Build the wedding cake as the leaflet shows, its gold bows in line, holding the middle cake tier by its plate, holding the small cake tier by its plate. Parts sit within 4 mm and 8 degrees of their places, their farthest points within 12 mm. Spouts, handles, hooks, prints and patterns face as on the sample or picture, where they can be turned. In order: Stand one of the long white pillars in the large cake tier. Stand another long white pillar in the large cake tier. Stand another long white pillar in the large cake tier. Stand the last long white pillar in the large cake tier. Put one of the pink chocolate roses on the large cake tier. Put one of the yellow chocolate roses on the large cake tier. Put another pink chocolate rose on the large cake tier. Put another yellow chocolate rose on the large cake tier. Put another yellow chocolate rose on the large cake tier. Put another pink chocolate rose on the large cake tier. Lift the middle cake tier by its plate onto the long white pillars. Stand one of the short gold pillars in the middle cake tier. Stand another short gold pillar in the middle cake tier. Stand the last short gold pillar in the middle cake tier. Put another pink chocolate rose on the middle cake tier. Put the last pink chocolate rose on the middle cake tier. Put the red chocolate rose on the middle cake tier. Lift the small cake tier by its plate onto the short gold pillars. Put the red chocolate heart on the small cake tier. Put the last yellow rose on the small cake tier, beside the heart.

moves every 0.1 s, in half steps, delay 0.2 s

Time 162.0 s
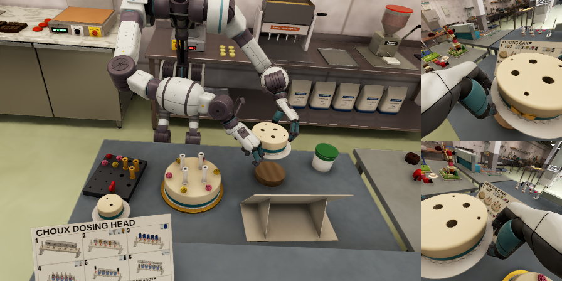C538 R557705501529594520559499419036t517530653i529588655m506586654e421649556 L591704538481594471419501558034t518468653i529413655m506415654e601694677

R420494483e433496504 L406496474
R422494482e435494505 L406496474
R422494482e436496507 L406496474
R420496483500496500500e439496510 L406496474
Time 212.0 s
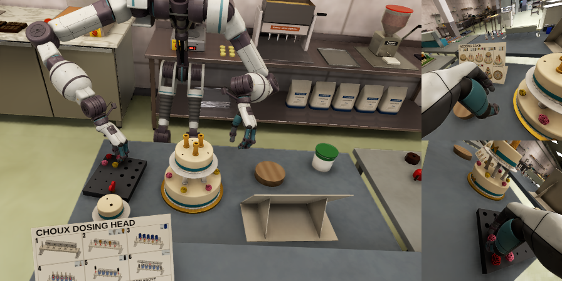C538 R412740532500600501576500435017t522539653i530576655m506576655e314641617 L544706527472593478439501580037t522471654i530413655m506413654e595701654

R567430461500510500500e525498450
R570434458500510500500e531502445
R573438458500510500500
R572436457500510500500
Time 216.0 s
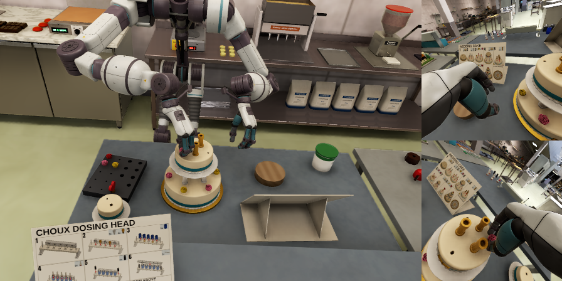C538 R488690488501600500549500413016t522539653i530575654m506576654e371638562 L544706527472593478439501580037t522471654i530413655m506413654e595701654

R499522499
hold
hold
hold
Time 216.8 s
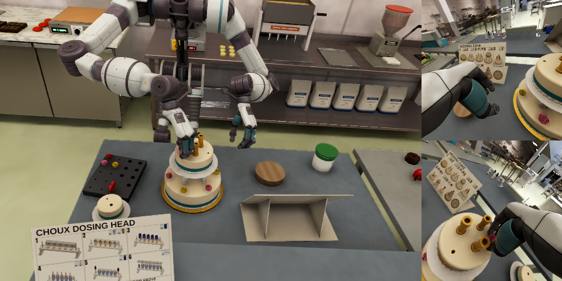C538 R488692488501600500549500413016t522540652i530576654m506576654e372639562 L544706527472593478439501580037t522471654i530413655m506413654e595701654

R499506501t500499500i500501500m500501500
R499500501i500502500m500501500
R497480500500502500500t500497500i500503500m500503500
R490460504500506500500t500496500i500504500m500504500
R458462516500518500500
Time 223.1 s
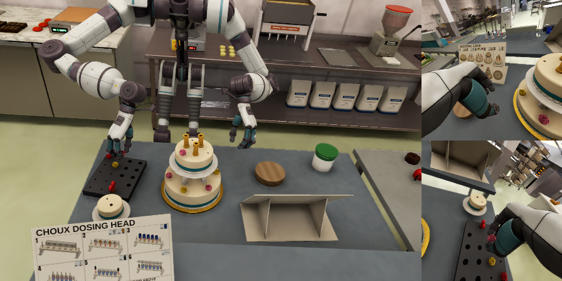C538 R427712504500600500451501413017t522538653i530575655m506575654e340650587 L544706527473593477439501579037t522471654i530413655m506413654e595701654

R581442467500486500500i499494498m500496499e556482449
R582442472500486500500t501509498e558480451
R585442475499486499500e559478452
R586442479499486499500t501510498e559478455
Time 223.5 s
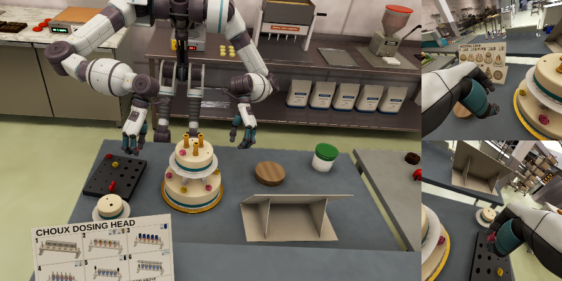C538 R444700497500600501460501409016t522538653i530575655m506575655e352646575 L544706527473594478439501579037t522471654i530413655m506413654e595701654

R586442485500486500500e562476458
R587440489500486500500e563474459
R587442492499486499500e563474462
R588446496499486499500e564474466
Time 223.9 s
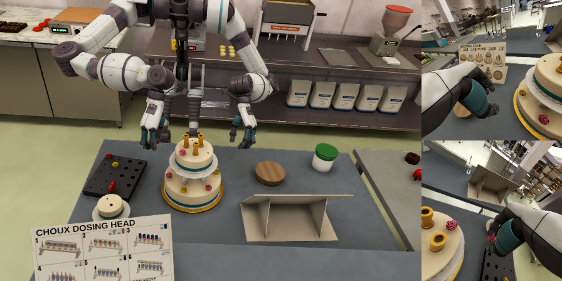C538 R462687492500600501469501405016t522538653i530575655m506575655e365641565 L544706527473594478439501579037t522471654i530413655m506413654e595701654

R588442499500486500500e567470467
R591446502500486500500e570472470
R592454503500486500500e571476471
R596462505499486499500e575478475
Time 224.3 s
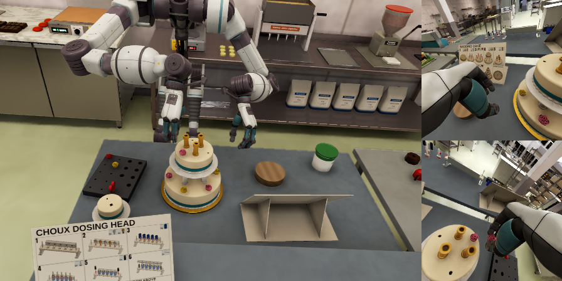C538 R481675491500600501479501402016t522538653i530575655m506575655e379635558 L544705527473593477439501579037t522471654i530413655m506413654e595701654

R599478505499488499500e578486478
R590510505499486499500e570502488
R573552504499486499500e551524497
R547572501499488499500
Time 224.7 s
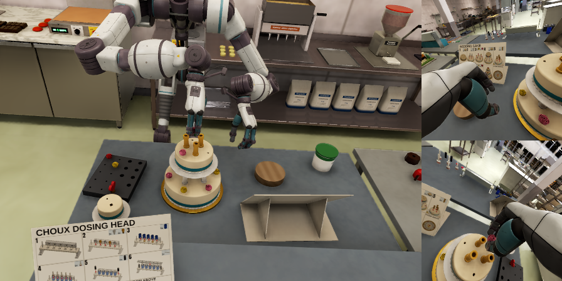C538 R502667491500600501489501401016t522538653i530575655m506575655e396630552 L544706527473594477439501579037t522471654i530413655m506413654e595701654

R520574501500490500500
R504548499
R499524501
R499506501
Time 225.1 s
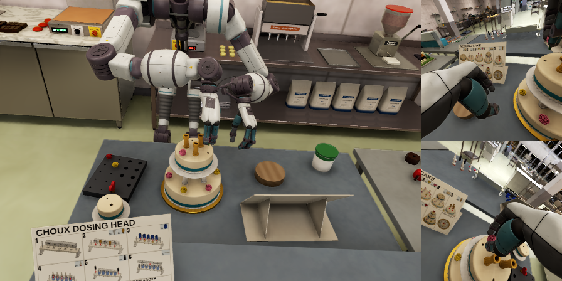C538 R514679492500600501498501400016t522538653i530575655m506575655e403636552 L544706527472593478439501580037t522471654i530413655m506413654e595701654

hold
R500500500500498500500
hold
hold
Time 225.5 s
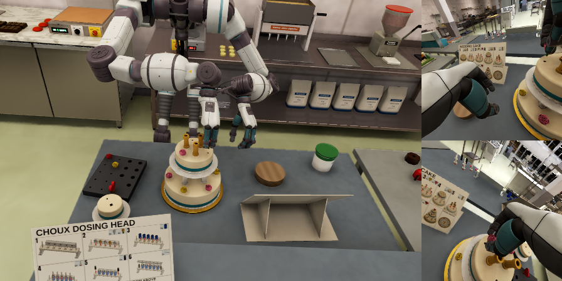C538 R513682492500600501499501400016t522538653i530575655m506575655e403638553 L544706527472593478439501580037t522471654i530413655m506413654e595701654

R499516499
R500530500
R500532500e498512504
R500522500e499506501
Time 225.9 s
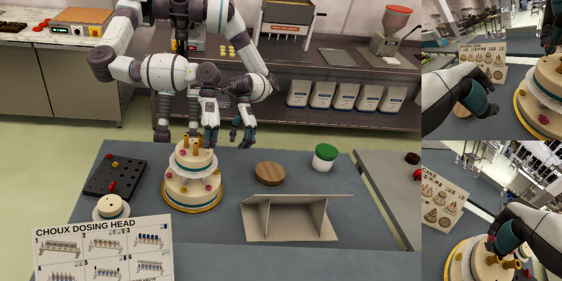C538 R513683492500600501500501400016t522538653i530575655m506575655e403639553 L544706527472593478439501580037t522471654i530413655m506413654e595701654

R499516499e499504501
R499514501
hold
R501508501
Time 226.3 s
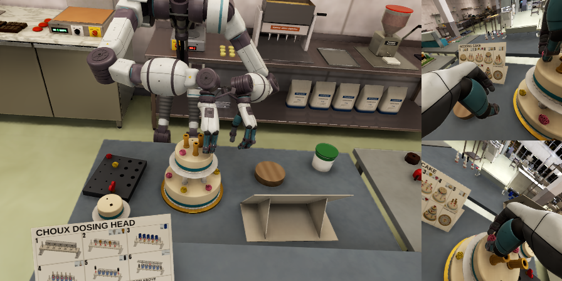C538 R513689492500600501500501400016t522538653i530575655m506575655e403641554 L544706527472593478439501580037t522471654i530413655m506413654e595701654

hold
hold
R500512500t502512497i500493498m500495498
R500518500t502516495i500490497m500494497
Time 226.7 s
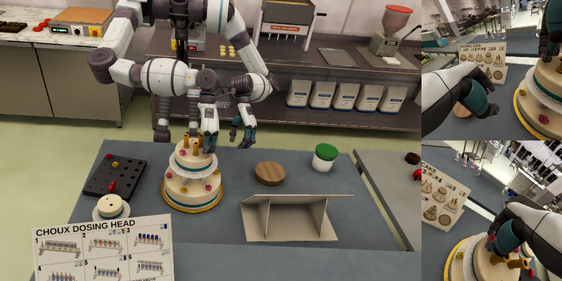C538 R513689492500600500500500400016t522538653i530575655m506575655e403641554 L544706527472593478439501580037t522471654i530413655m506413654e595701654

R500522500t502517495
R500524500t501517495i499489497m501493498
R500524500m501493498
R500522500
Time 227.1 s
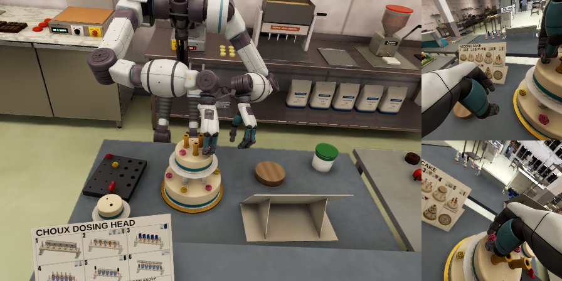C538 R513691492500600500500500400015t523539653i530575655m505574654e403642554 L544706527472593478439501580037t522471654i530413655m506413654e595701654

R499522501i499489496
hold
hold
R500514500t501512497i500491497m500495498
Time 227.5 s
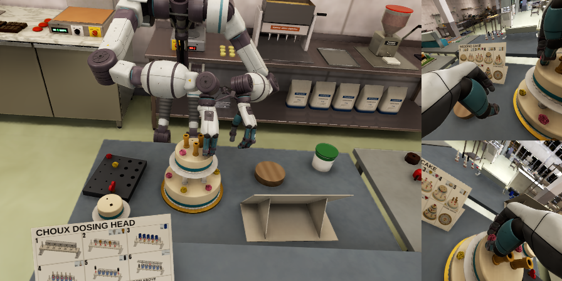C538 R513692492501600500500500400014t522539653i530574655m506574654e403643554 L544705527473593477439501580037t522471654i530413655m506413654e595701654

R500510500t500504499i500497499m500498499
R500508500t500499500i500501500m500501500
hold
R499506501t500499500i500501500m500501500
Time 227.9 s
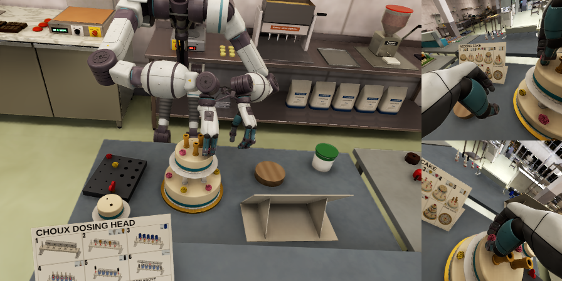C538 R513692492500600500500500400016t522539653i530575654m505575654e403643554 L544706527472593478439501580037t522471654i530413655m506413654e595701654

R499500501t500499500i500501500m500501500
R500478500t500497500i500503500m500503500
R497448500500498500500t500494500i499508500m501508500e495468491
R487416501500494500500t499494500e479452489
R467406503500492500500t499497500i500504500m500504500e464450492
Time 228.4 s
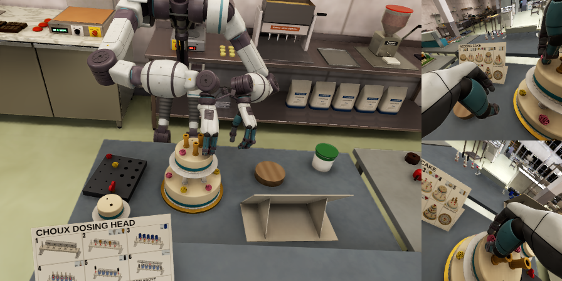C538 R513689492500600501500501400022t522536653i530578655m505578654e403643554 L544706527472593478439501580037t522471654i530413655m506413654e595701654

R440424505500490500500t499500500e435464502
R412452504500488500500i500499500e410478514
R396490505503488500500e397498526
R391516507503490500500e393510537
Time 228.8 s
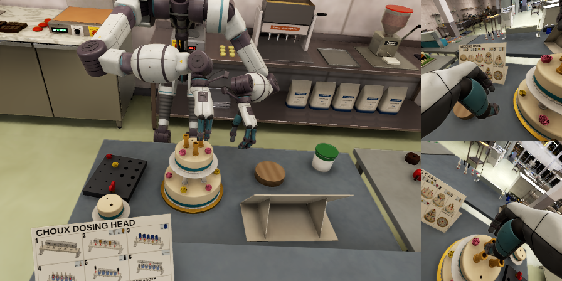C538 R507673493500600500505500400032t521532653i530584655m506584654e395633553 L544705527472593477439501580037t522471654i530413655m506413654e595701654

R395536509501490499500e394518544
R398544509501488499500e398520549
R400550512501488501500e404520552
R400548515500490500500e408516556
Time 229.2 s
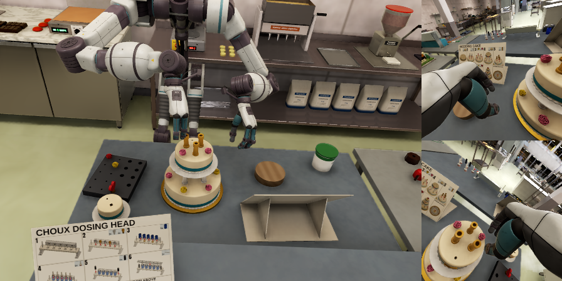C538 R482675494501600500515500401031t521532653i530583655m505584654e372634560 L544706527472593478439501580037t522471654i530413655m506413654e595701654

R401548519500490500500e410514562
R402550526501490499500e412514566
R405550532501490499500e417512569
R408552535501490501500e420506572
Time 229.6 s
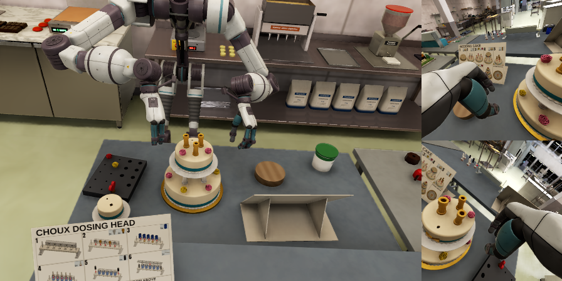C538 R460686498500600500523500403031t521532653i530583655m505584654e352638572 L544705527472593477439501580037t522471654i530413655m506413654e595701654

R409548539501488501500e423502575
R410550544501488499500e425500578
R413550549501490499500e429498583
R415546552500490500500e435492583
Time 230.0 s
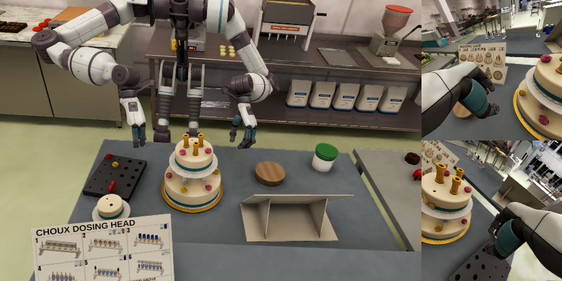C538 R440696506500600500531500405031t521532653i530583655m505584654e334639588 L544706527472593478439501580037t522471654i530413655m506413654e595701654

R416548557500490500500e439490585
R419554560503490500500e443488583
R422552557501488499500e449484581
R424556556500488500500e456484580
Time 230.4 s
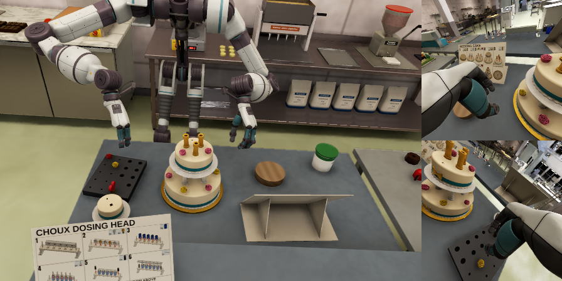C538 R422707518500600500538500408030t521532653i530583655m505584654e319638606 L544706527472593478439501580037t522471654i530413655m506413654e595701654

R425564554500490500500e464490576
R434568549501490499500e471488564
R451570536503492500500
R472556520500494500500
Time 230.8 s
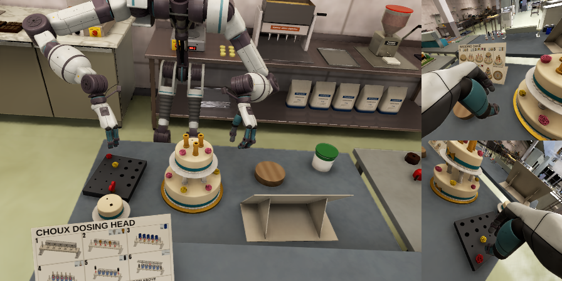C538 R406719530500600500546500411030t521532653i530583655m505584654e310635623 L544705527472593477439501580037t522471654i530413655m506413654e595701654

R488536508
R497512503
hold
hold
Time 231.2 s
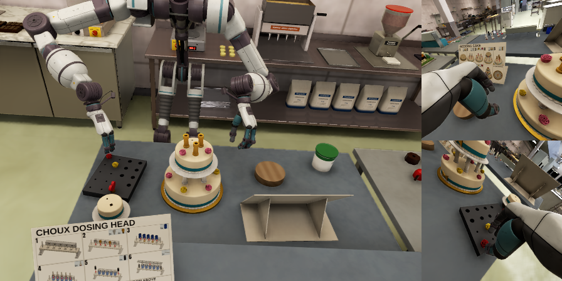C538 R400729533501600500549500413030t521532653i530583655m505584654e307636629 L544706527472593478439501580037t522471654i530413655m506413654e595701654

hold
hold
R501516499
R500534500
R500548500
